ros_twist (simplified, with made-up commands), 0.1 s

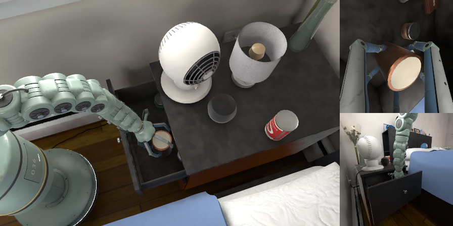R 611 58 113, 44 -20 -87, 22 -92 33, 95, tips 0 -56 191, 50 -16 191, 32 45 191, -29 40 191, -56 -18 191. Camera 577 -292 1373, 8 36 -93, 98 -20 0

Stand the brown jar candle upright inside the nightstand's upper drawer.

twist: {linear: {x: 0.001, y: 0.000, z: -0.032}, angular: {x: 0.01, y: 0.02, z: -0.04}}
gripper: {position: 0.080}
thumb: {thumb_x: 0.000, thumb_y: 0.009, thumb_z: -0.002}
index: {index_x: 0.000, index_y: 0.000, index_z: 0.000}
middle: {middle_x: 0.000, middle_y: 0.000, middle_z: 0.000}
ring: {ring_x: 0.000, ring_y: 0.000, ring_z: 0.000}
little: {little_x: 0.000, little_y: 0.000, little_z: 0.000}
